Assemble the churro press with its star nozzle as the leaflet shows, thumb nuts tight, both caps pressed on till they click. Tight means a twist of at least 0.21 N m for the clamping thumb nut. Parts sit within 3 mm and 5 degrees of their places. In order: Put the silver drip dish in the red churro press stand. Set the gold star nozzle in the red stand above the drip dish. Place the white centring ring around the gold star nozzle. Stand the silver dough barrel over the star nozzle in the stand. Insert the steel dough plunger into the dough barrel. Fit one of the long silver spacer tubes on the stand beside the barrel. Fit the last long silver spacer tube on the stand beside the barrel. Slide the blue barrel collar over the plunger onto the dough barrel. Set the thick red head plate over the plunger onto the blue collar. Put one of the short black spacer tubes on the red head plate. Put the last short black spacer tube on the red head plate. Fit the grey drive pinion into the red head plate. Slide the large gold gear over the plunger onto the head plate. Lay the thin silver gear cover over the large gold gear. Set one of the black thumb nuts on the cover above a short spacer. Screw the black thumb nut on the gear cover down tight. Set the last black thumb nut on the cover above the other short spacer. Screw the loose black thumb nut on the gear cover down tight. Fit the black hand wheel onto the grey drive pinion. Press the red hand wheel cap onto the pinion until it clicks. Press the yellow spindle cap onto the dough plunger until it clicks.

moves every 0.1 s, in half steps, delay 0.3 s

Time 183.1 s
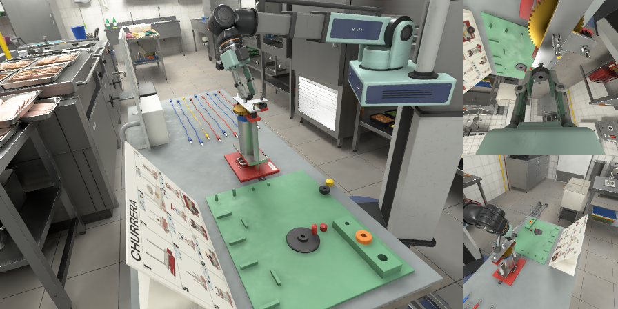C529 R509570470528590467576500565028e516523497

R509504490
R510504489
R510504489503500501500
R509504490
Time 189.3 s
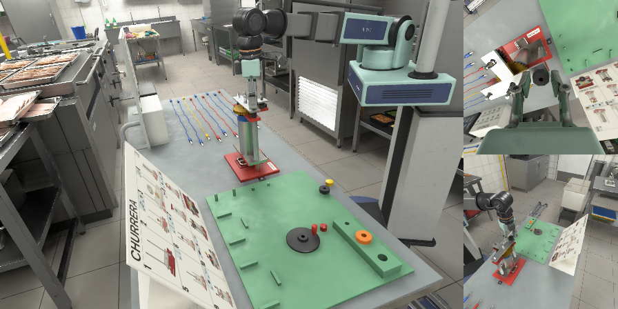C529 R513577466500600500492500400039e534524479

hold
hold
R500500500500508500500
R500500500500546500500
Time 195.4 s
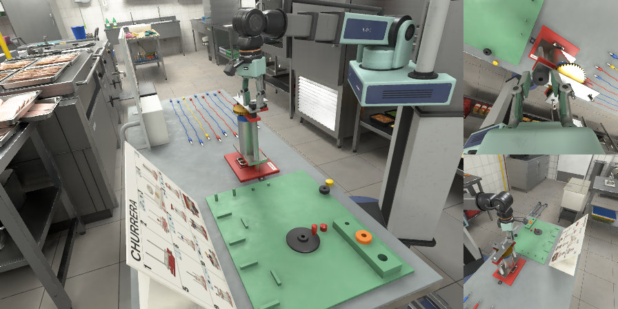C529 R513577466500600500418500557039e534524478

R500500500500356500500
R500500500500356500500
R500500500500358500500
R500500500500358500500
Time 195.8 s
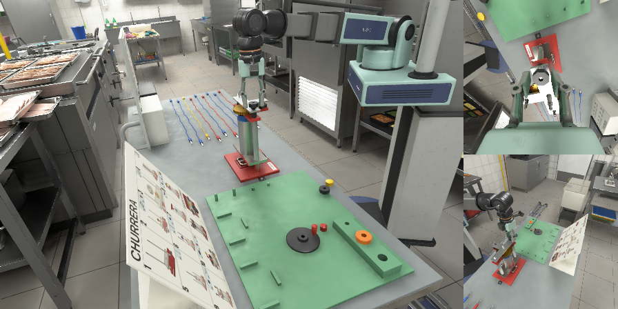C529 R513577466500600500402500482039e534524478

R500500500500358500500
R500500500500356500500
R500500500500380500500
R500500500500422500500
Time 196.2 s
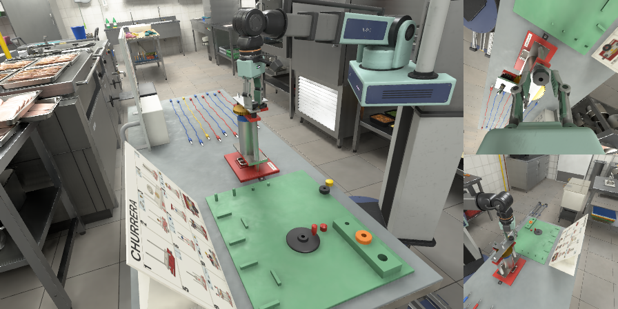C529 R513577466500600500443500418039e534524479

hold
hold
R500500500500498500461
hold
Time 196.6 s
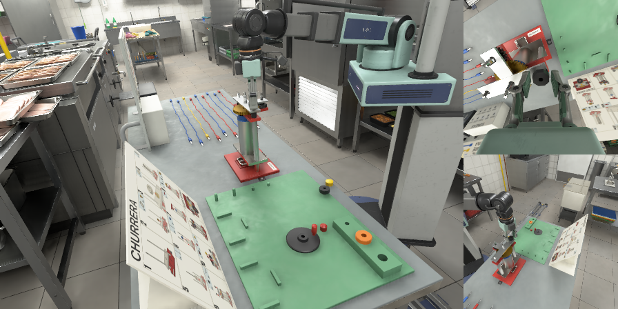C529 R513577466500600500500500400039e534524479

hold
hold
hold
hold
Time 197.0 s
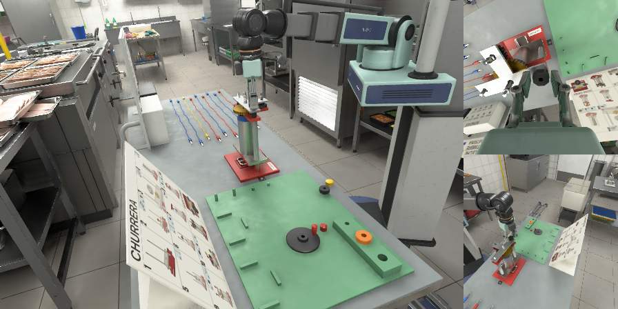C529 R513577466500600500503500400033e534524479

R500500500500522500500
R500500500500564500500
R500500500500606500500
R500500500500630500500
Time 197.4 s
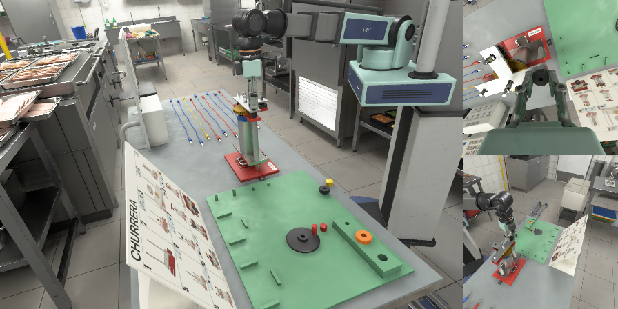C529 R513577466500600500502500400028e534524478

R500500500500640500500
R500502500500642500500
R501502502500642500500
R501502502500642500500
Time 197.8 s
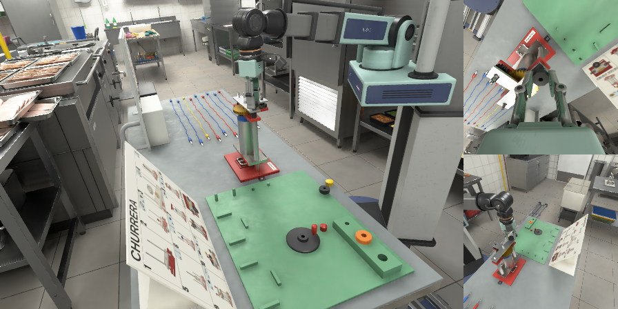C529 R513577466500600500451500413028e534524478

R501502502500644500500
R501502502500644500500
R501502502500644500500
R501502502500642500500
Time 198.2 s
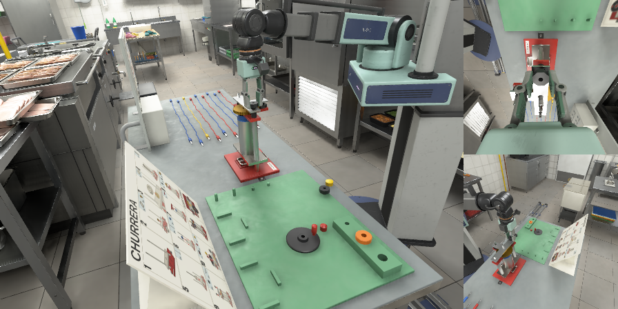C529 R513577466500600500404500473028e534524478

R501502502500642500500
R501502502500644500500
R501502502500644500500
R501502502500644500500
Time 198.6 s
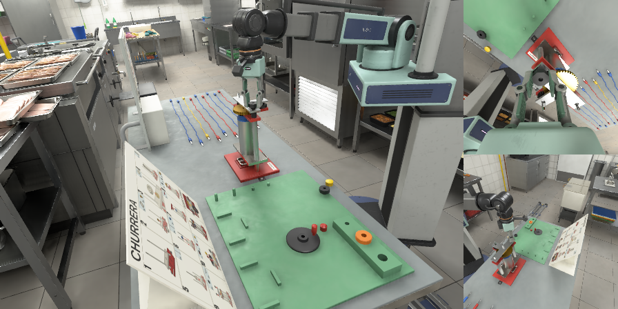C529 R513577466500600500413500549028e534524479

R501502502500644500500
R503502501500644500500
R503502501500642500500
R503502501500642500500
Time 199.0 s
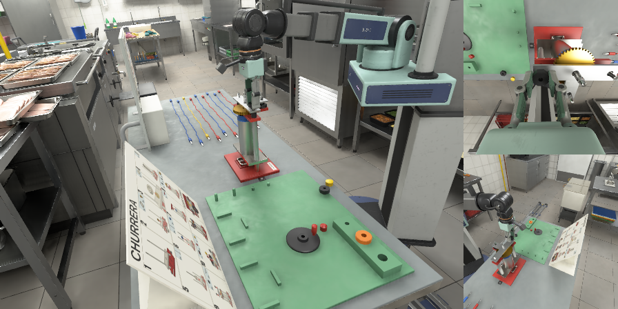C529 R513577466500600500473500596028e534524479

R503502501499642498500
R502502499499644498500
R502502499500644500500
R502502499500644500500
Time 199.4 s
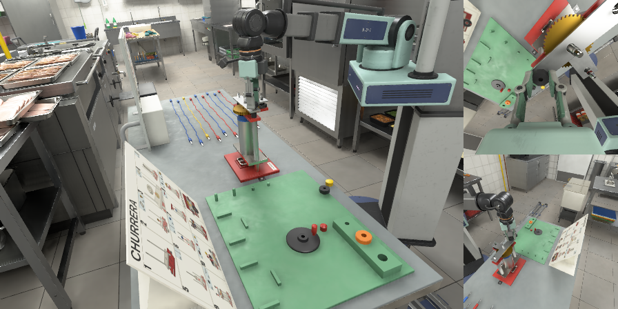C529 R513577466500600500549500587028e534524479

R500502500500642500500
R500502500500642500500
R500502500500642500500
R500502500500644500500
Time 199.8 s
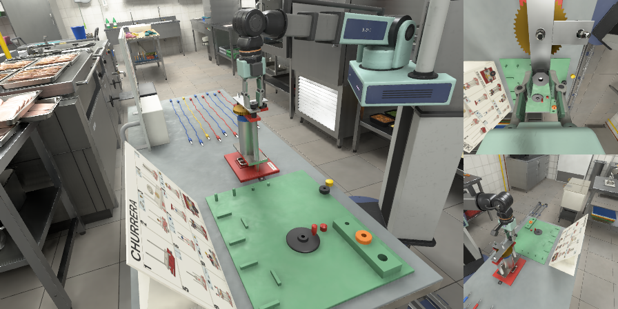C529 R513577466500600500596500527028e534524478

R500502500500620500500
R500502500500578500500
R500502500500538500500
hold
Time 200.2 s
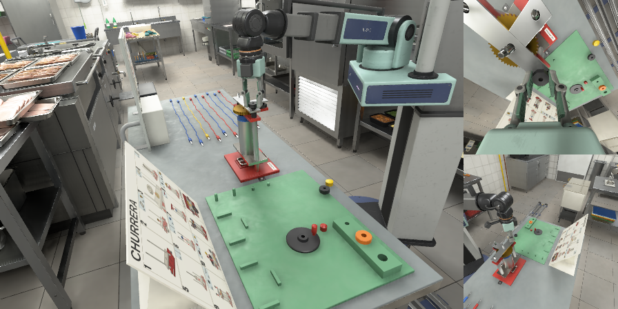C529 R513577466500600500587500451028e534524478

hold
hold
R500502500500500500510
hold
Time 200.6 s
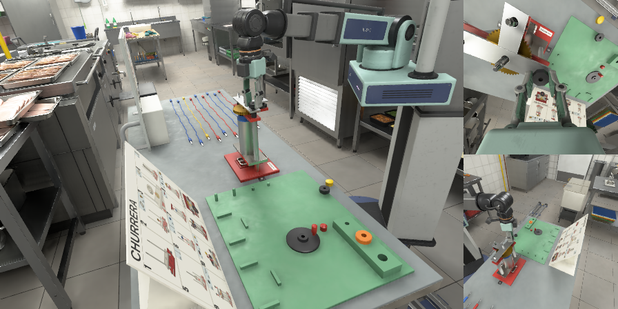C529 R513577466500600500573500431028e534524478

hold
hold
R500500500500492500500
R500500500500456500500
R500500500500412500500
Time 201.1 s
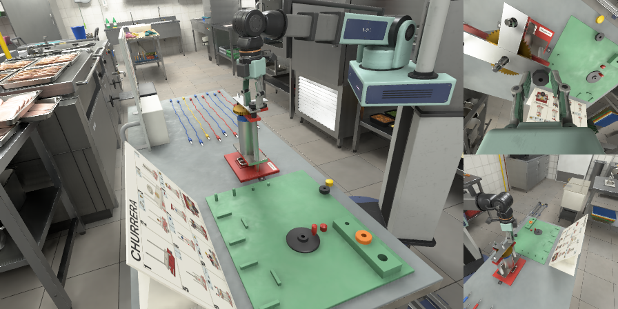C529 R513577466500600500572500431039e534525479

R500500500500378500500
R500500500500364500500
R500500500500360500500
R500500500500358500500
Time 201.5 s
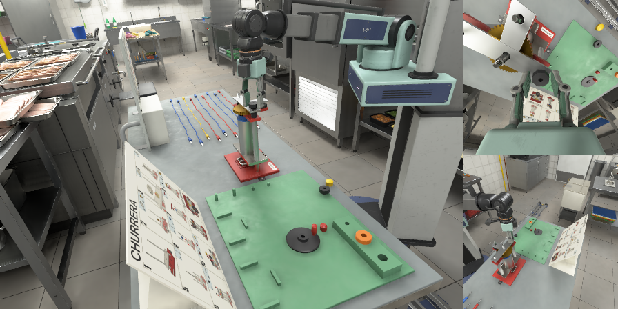C529 R513577466500600500584500445039e534525479

R500500500500356500500
R500500500500356500500
R500500500500358500500
R500500500499358498500
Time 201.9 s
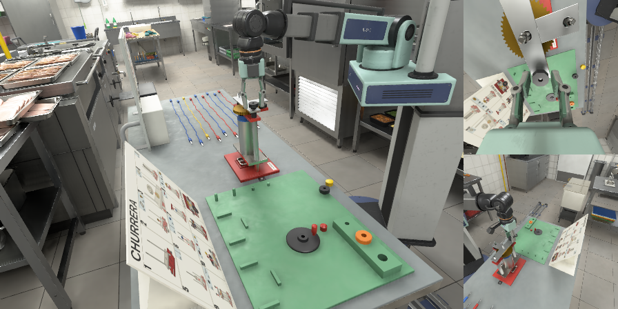C529 R513577466500600500598500517039e534525479

R500500500500358500500
R500500500500356500500
R500500500500356500500
R500500500500356500500
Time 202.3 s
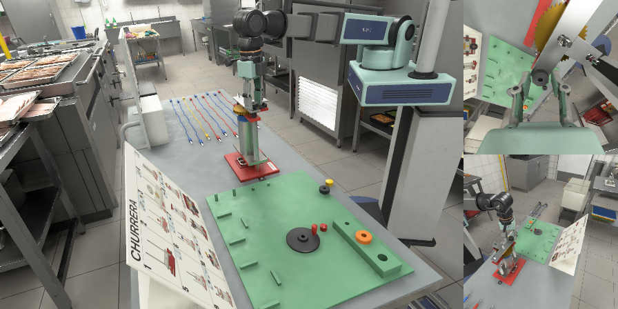C529 R513577466500600500557500582039e534525479

R500500500500358500500
R500500500500358500500
R500500500500358500500
R500500500500356500500
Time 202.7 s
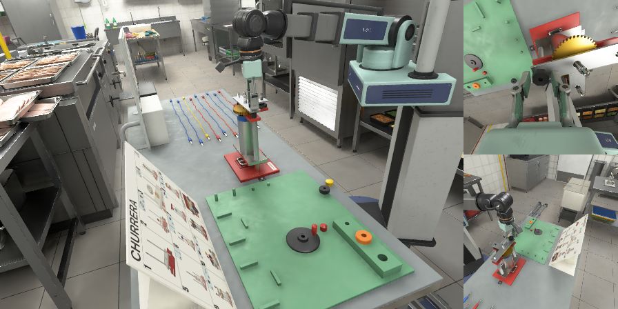C529 R513577466500600500482500598039e534525479

R500500500500356500500
R500500500500356500500
R500500500501358502500
R500500500501358502500
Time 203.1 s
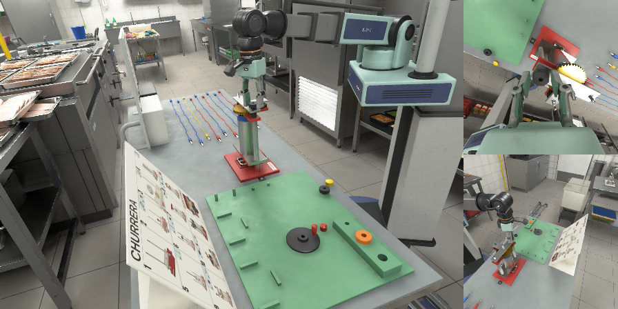C529 R513577466500600500418500557039e534525479

R500500500500358500500
R500500500500358500500
R500500500500356500500
R500500500500356500500
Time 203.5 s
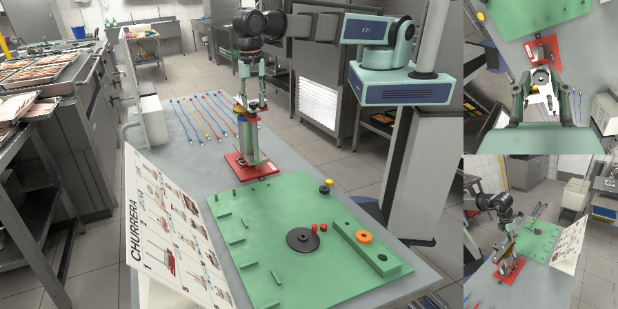C529 R513577466500600500402500483039e534525479

R500500500500356500500
R500500500500364500500
R500500500500402500500
R500500500500444500500
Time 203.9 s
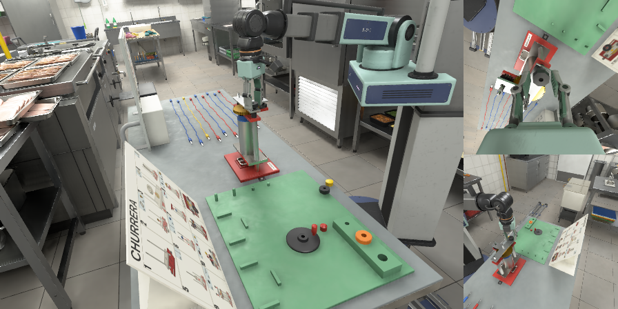C529 R513577466500600500443500418039e534525479

hold
R500500500500494500461
hold
hold
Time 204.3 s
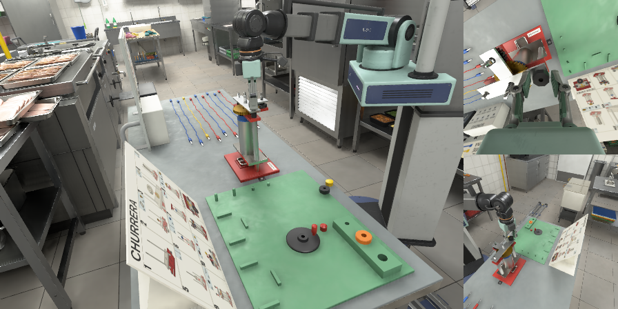C529 R513577466500600500500500400039e534525479

hold
hold
hold
R500500500500506500500
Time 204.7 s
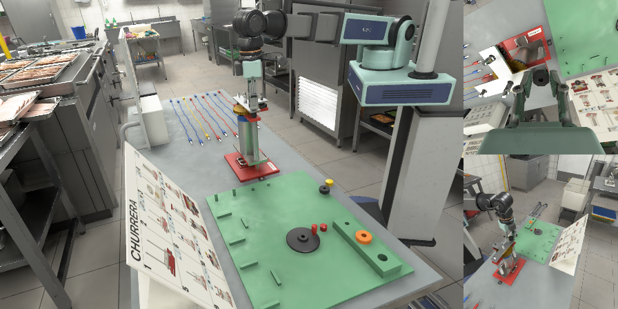C529 R513577466500600500503500400029e534525479

R500500500500542500500
R500500500500586500500
R500500500500620500500
R500500500500636500500
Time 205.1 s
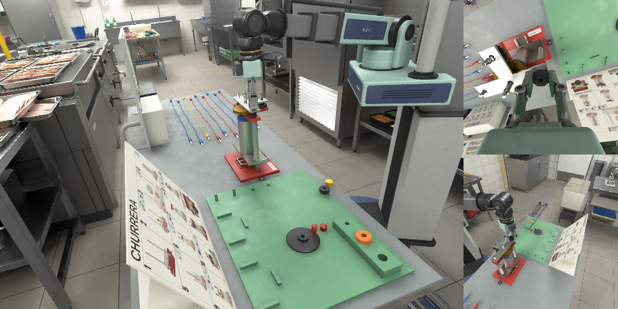C529 R513577466500600500501500400028e534525479

R500500500500640500500
R500500500500642500500
R501500502500644500500
R501500502500644500500
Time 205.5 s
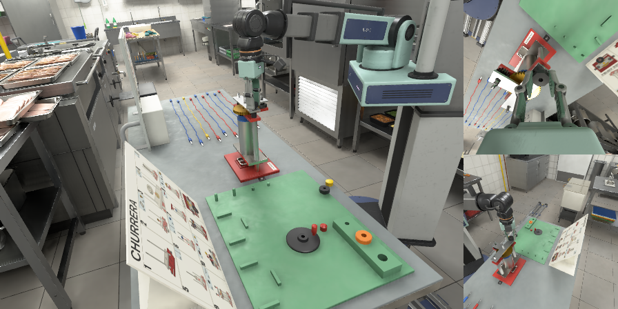C529 R513577466500600500443500418028e534525479

R501500502500644500500
R501500502500644500500
R501500502500642500500
R501500502500642500500
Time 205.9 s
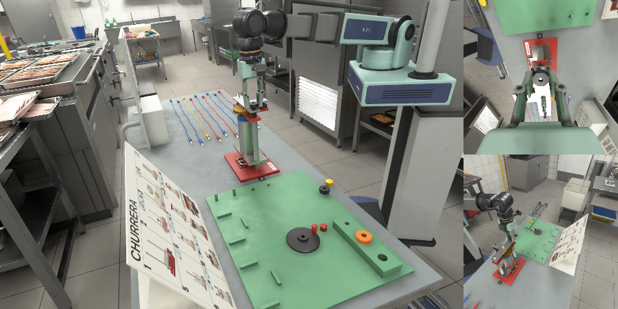C529 R513577466500600500402500483028e534525478

R501500502500642500500
R501500502500644500500
R501500502500644500500
R503500501500644500500
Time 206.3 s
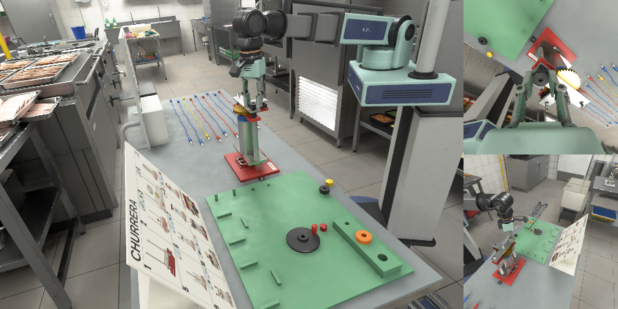C529 R513578466500600500418500557028e534525478

R503500501500644500500
R503500501500644500500
R503500501500642500500
R503500501500642500500
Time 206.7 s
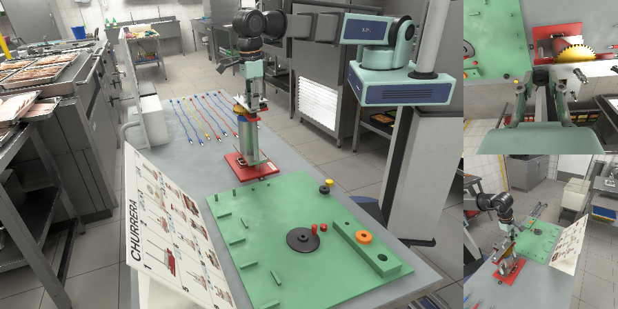C529 R513578466500600500483500598028e534525478

R503500501500642500500
R502500499500644500500
R502500499500644500500
R502500499500644500500
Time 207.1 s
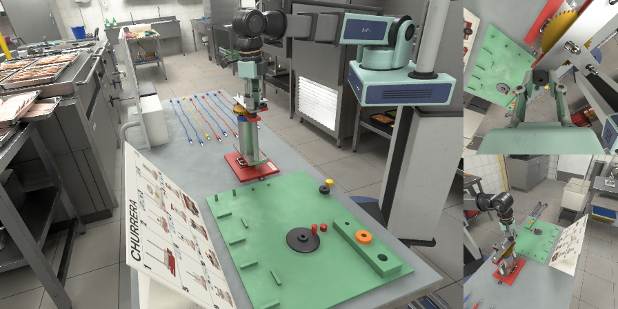C529 R513578466500600500557500582028e534525478

R502500499500642500500
R502500499498642501500
R500500500498642501500
R500500500500636500500
